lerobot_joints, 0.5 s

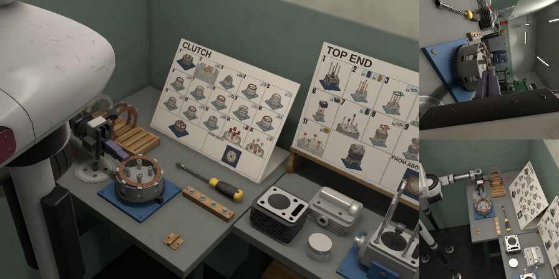R joints -96 57 96 105 -137 -92 -3, 560 51 890, -20 -96 -17, -4 -17 99, 2. Torso joints 647. Base. Camera -182 -522 1643, 74 33 -59, 45 -89 6
{"j1.pos": -95.7, "j2.pos": 57.0, "j3.pos": 96.3, "j4.pos": 105.1, "j5.pos": -136.8, "j6.pos": -91.9, "j7.pos": -2.7, "grip.pos": 2, "t1.pos": 647.2, "forward.pos": 0.0, "left.pos": 0.0, "turn_left.pos": 0.0}

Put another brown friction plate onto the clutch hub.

{"j1.pos": -95.7, "j2.pos": 56.8, "j3.pos": 96.4, "j4.pos": 104.9, "j5.pos": -136.6, "j6.pos": -92.0, "j7.pos": -2.5, "grip.pos": 7, "t1.pos": 647.2, "forward.pos": -0.1, "left.pos": 0.0, "turn_left.pos": 0.0}
